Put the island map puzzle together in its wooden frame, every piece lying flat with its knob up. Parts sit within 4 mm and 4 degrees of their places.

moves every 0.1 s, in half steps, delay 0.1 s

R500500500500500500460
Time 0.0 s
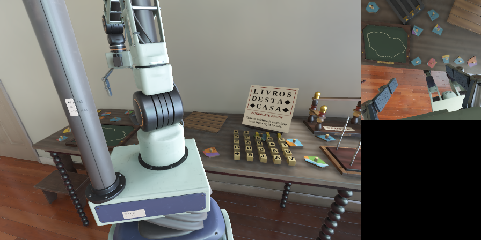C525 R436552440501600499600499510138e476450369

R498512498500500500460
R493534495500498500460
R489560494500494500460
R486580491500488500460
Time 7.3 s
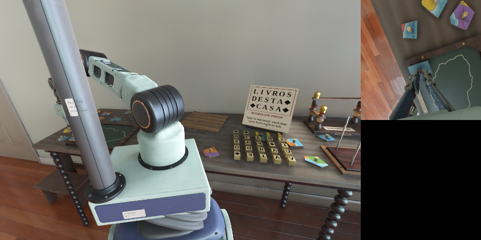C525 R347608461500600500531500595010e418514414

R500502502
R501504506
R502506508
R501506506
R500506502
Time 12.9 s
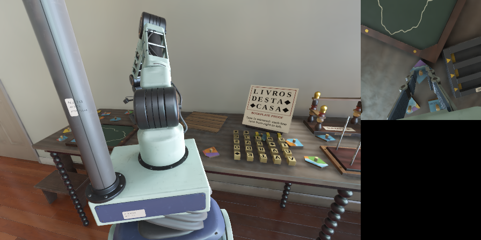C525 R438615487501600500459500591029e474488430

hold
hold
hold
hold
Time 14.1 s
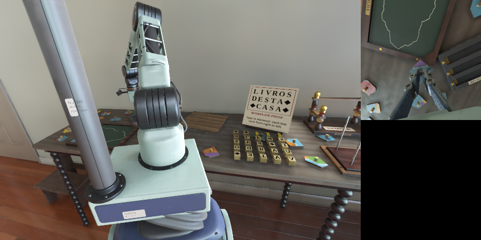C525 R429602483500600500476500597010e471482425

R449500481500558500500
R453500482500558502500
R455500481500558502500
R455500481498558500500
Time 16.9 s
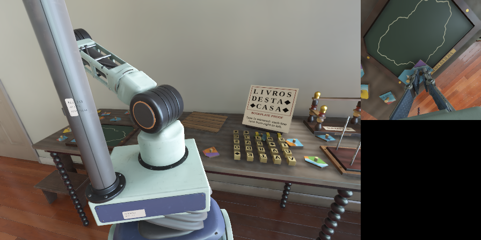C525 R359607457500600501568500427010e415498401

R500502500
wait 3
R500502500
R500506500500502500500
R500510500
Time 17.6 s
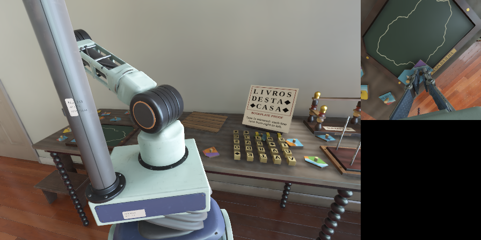C525 R359608456501600501568500427010e415499401

R500512500
R500512500
R500510500
R500508498
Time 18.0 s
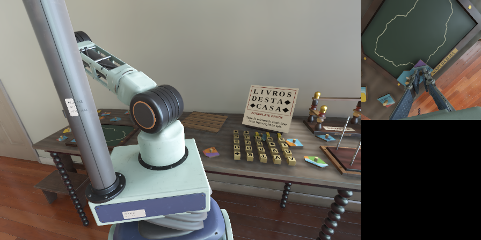C525 R359610457501600501568500426010e415500401

R500508498
hold
R498502500
hold
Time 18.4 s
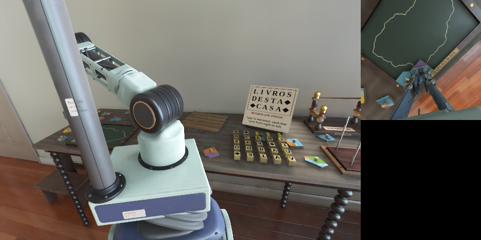C525 R359612456501600501568500426010e414501402

hold
hold
R500502500500500500519
hold
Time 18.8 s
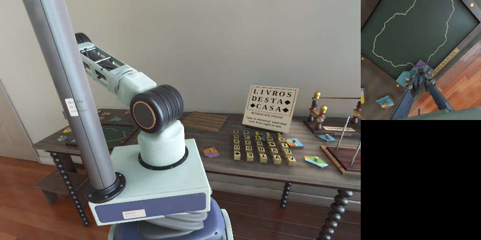C525 R359612456501600501568500426013e414501402

R500500500
hold
hold
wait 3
R500478500
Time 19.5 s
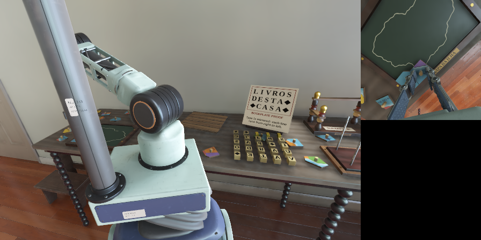C525 R359612456501600501568500426030e414501402

R502458500500500500540
R515452495
R535462490
R564474486
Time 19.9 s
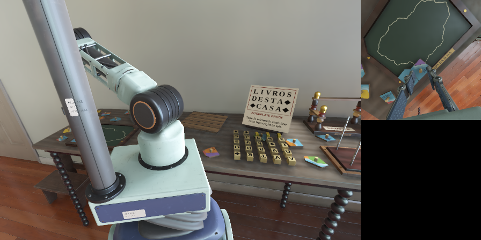C525 R360605456501600501568500426043e416497400

R594488479
R611496475
R613498475
R617500474
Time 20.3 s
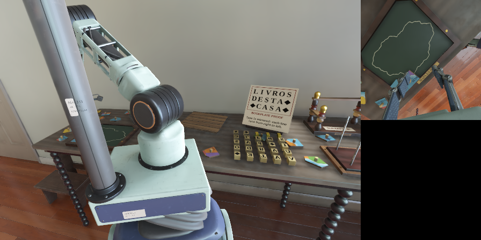C525 R378601452500600501568501426070e426482396

R617500472500502498500
R617500472
R617500472
R619500474
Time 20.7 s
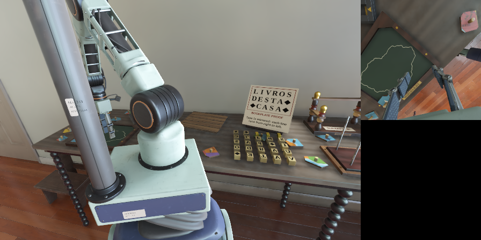C525 R404601445500600501567501426070e438469393

R617500474
R617502474500502498500
R619502474
R619500472
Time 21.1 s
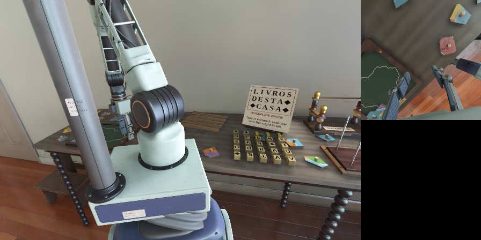C525 R429601439500600501567501426070e451462390

R619500472498502498500
R619500474
R619500474
R617500474
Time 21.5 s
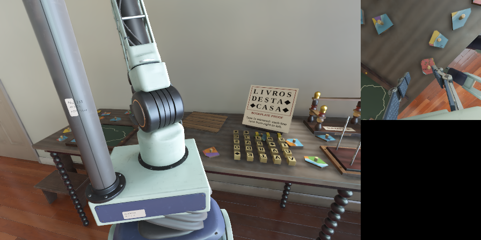C525 R458601432499600500566501425070e468456387

R617500474
R619502474500502498500
R621502473
R617500474499502496500
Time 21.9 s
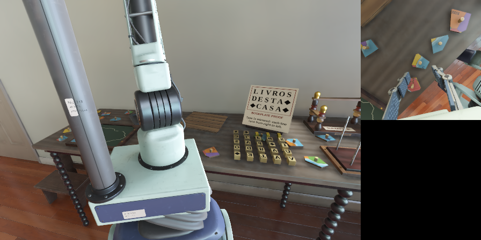C525 R481602427499600500566501425070e476454386

R617500474
R619502474
R619502474
R619502474500502498500
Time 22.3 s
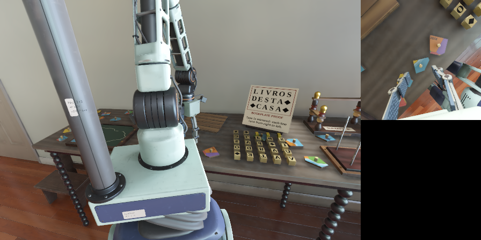C525 R506602421499600500565501424070e486454385

R621502473
R621500473
R621500473497502497500
R621500471
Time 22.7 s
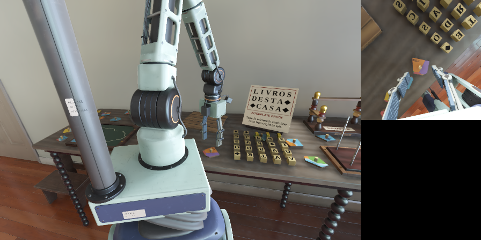C525 R531602415499600500564501423070e497456387

R617502472
R619502472
R617500474
R615500474500502498500
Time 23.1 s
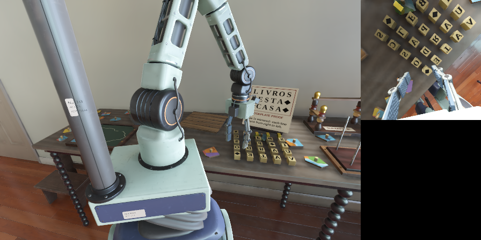C525 R557602408499600500564500423070e510460390

R615500472
R615500472
R617500472
R617502472500502500500
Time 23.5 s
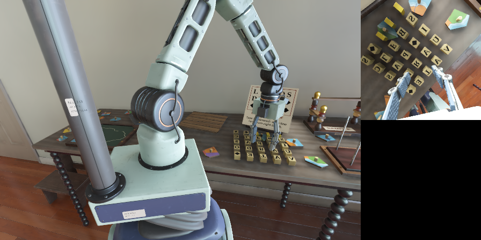C525 R582602403499600499563500422070e524467391

R615502472
R615502472
R609500474
R597500476
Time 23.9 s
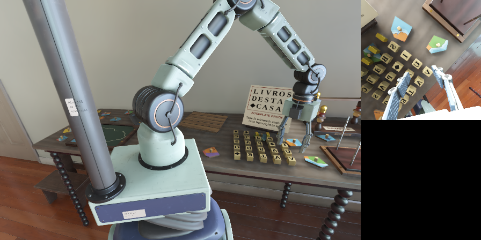C525 R611602396498600499562501422070e544482389

R586500481
R568500485
R549500489
R525500494
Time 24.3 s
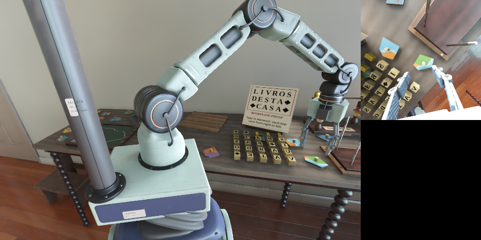C525 R627602392498600499562501422070e551490387

hold
hold
hold
hold
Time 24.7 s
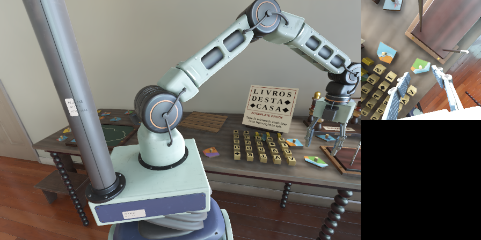C525 R630602391499600499562500422070e553492386

R500528500500500498460
R500556502
R500562502
R500546500
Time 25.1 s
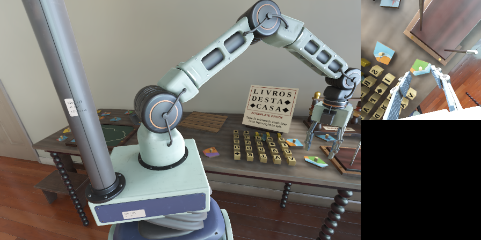C525 R630608391499600499562500422057e554494387

R500524500
R500510500502500500476
hold
R500500500500500500500
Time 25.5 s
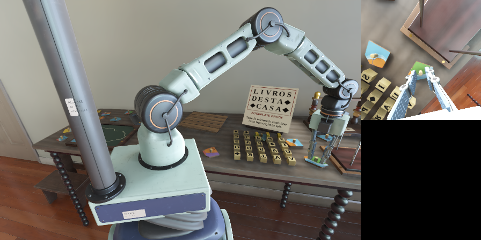C525 R630615391500600500562500422018e556498387

R500500500
hold
hold
R500496500
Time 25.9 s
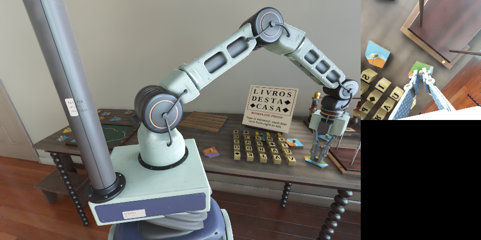C525 R630615391500600499562500422011e556498387

R500474500
R496452501
R479442507
R458448513
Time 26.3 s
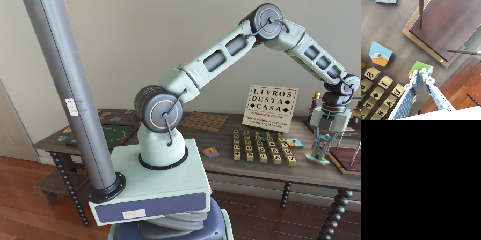C525 R630609391500600499562500422011e555494387

R433466521500498500500
R408484527498496502500e439442522
R394494532498492502500
R387498535498490502500
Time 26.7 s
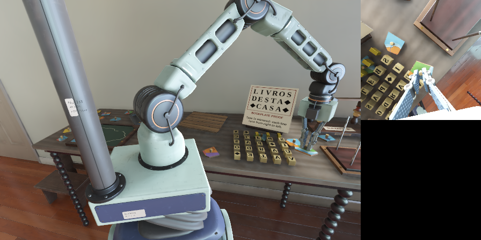C525 R616602395500600500563500423011e544482389

R385500534500488502500
R383502534500484502500
R387500533498482500500
R385500536498480500500
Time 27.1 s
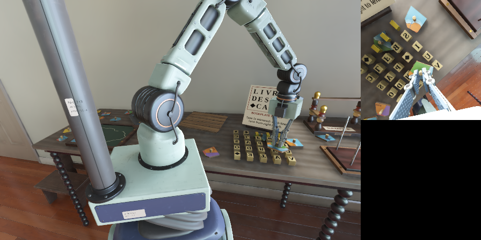C525 R588602404500600500572500430011e525468391

R387498533500480502500
R388500533500482502500
R385500534500482502500
R383500536498480502500
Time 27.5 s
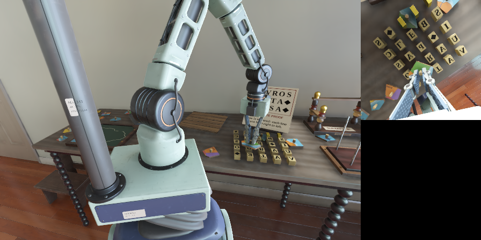C525 R566601410501600500580499440011e515463391

R387500535500480502500
R387500533500480502500
R387498533500482502500
R385500536500482502500
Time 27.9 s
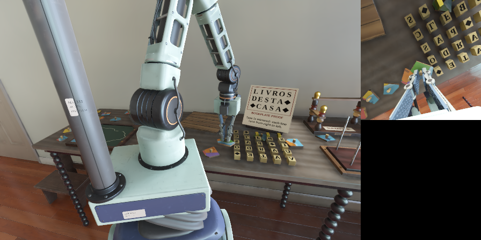C525 R541602418501600499588499453011e503458389

R385500534500482502500
R385500534500480502500
R387500533500480502500
R383500536500480502500
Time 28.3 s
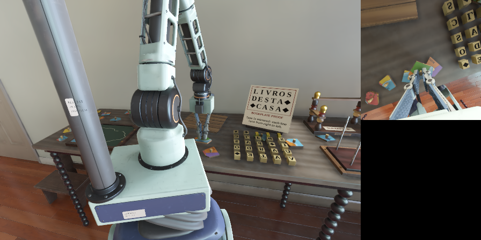C525 R513602426501600499595499468011e489455389

R383498536500480502500
R385500534500480502500
R383500534500482502500
R385500534500482502500
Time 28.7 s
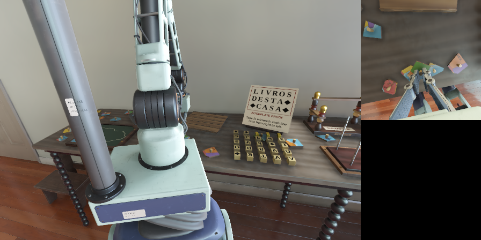C525 R491601433501600499598499481011e482456390

R386500531500480502500
R385500534500480502500
R385500534500482502500
R385500534500482502500
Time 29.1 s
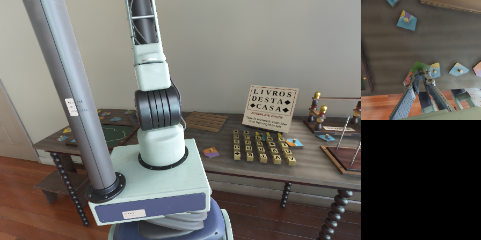C525 R466601440502600499600498495011e472458393

R384500532500482502500
R385500534500482502500
R387500533500484502500
R388500533500488502500
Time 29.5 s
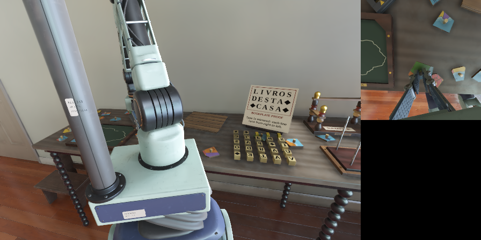C525 R441601447502600499600498509011e461462398

R390500531500492502500
R394500530500494502500
R406504527500496502500
R423512521
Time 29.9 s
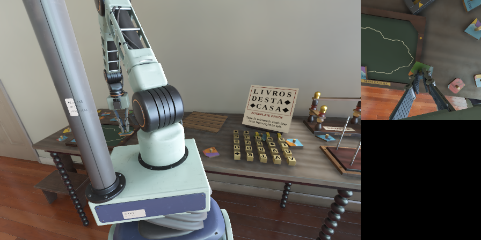C525 R417601455502600499599499516011e450470403

R452522515
R475528508
R491524504
R497512503
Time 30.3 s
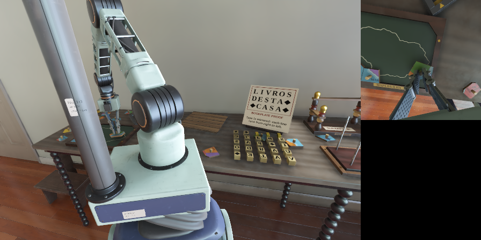C525 R405607458501600499599499516011e443477408

R500506500
hold
R502500500500498500500
hold
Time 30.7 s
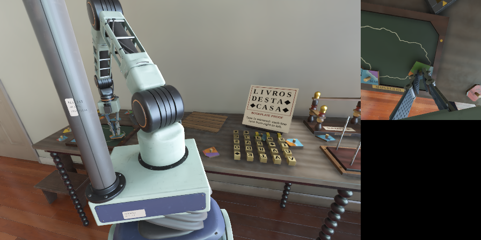C525 R404608458501600499599499516011e442477408

R500500500
hold
hold
R502504500
R504508499
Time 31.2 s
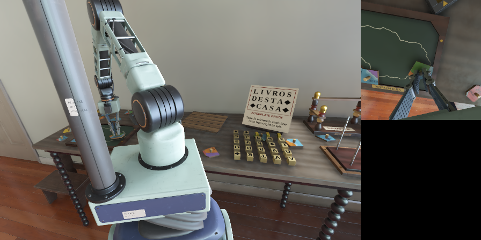C525 R405608458501600500599499517011e442477408

R502512500
R500512500
R500510500
R500508500
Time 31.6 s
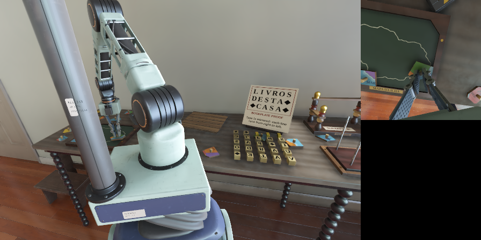C525 R405610458501600499599499517011e442478409

R502510500
R502508500
R502506500
hold
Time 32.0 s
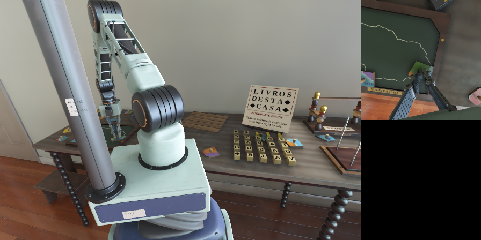C525 R405612458501600500599499517011e442479410

hold
R500500500
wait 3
R500500500500500500519
hold
hold
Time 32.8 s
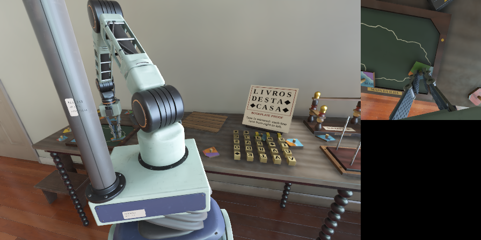C525 R405612458501600500599499517017e442479410

hold
hold
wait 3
R500480500
R504458499
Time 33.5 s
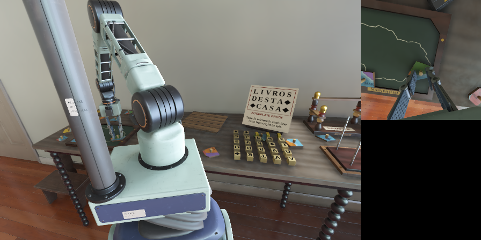C525 R405611458501600499599499517030e442478409

R520452498
R541460499
R573476496500506500500
R603488494500512500500
